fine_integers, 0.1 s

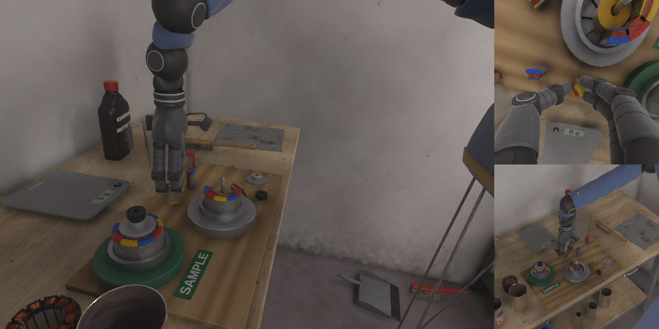R 788 53 67, -1 0 -100, -25 97 0, 15, tips 0 -21 176, 15 14 176, -15 21 178. Camera 494 572 399, 21 -88 -43, -96 -27 7
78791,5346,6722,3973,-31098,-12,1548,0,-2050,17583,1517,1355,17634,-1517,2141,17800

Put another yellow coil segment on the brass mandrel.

78846,5365,8170,3973,-31099,-10,67,0,-1511,17410,1517,1349,17637,-1517,1334,17579
